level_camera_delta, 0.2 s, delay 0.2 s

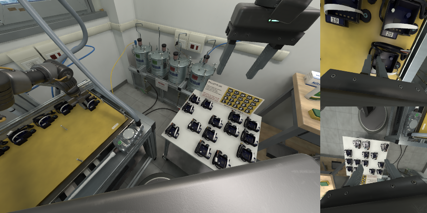R 190 154 239, 0 100 0, -96 0 27, 62. L -502 559 453, -7 100 5, 58 0 82, 14. Base. Head -9 51. Camera 1463, 0 78 63, 100 0 0

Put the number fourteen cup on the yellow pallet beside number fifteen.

R500500500 L497481494500500500500 B500500500 E499500
